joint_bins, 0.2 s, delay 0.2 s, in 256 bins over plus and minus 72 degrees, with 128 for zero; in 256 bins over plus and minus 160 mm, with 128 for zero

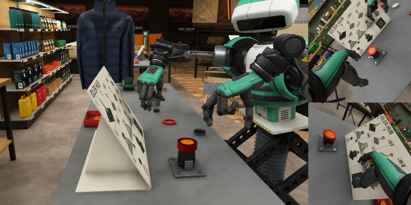R joints 100 22 -82 94 -101 64 -158, 518 85 995, -1 0 -100, 61 79 0, 62, tips 15 8 125, 23 86 126, 6 85 125, -10 40 66, -21 39 60. L joints -12 61 55 130 87 -93 -1, 367 379 1031, 1 0 -100, -93 36 -1, 76, tips 15 -1 124, 23 -92 126, 7 -92 126, -10 -40 66, -22 -39 59. Torso joints 218. Base. Camera 643 950 1249, -14 -95 -27, -99 14 2

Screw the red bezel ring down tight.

done
